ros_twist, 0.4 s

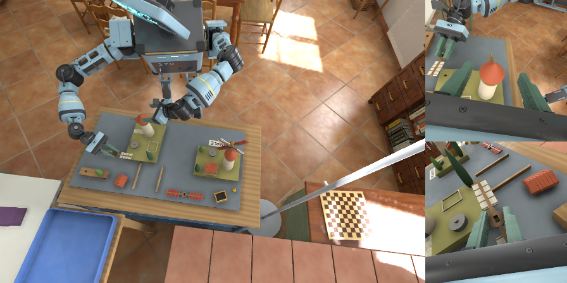R 614 -342 855, 47 77 -44, 81 -57 -14, 24. L 504 -128 1039, -34 -80 -50, -92 40 0, 74. Base. Camera 1094 73 1862, -44 9 -89, 12 99 4

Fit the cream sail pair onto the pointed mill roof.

right_twist: {linear: {x: -0.107, y: 0.029, z: 0.056}, angular: {x: 0.63, y: 0.10, z: -0.25}}
right_gripper: {position: 0.001}
left_twist: {linear: {x: 0.000, y: 0.000, z: 0.000}, angular: {x: 0.00, y: 0.00, z: 0.00}}
left_gripper: {position: 0.074}
cmd_vel: {linear: {x: 0.000, y: 0.000}, angular: {z: 0.000}}
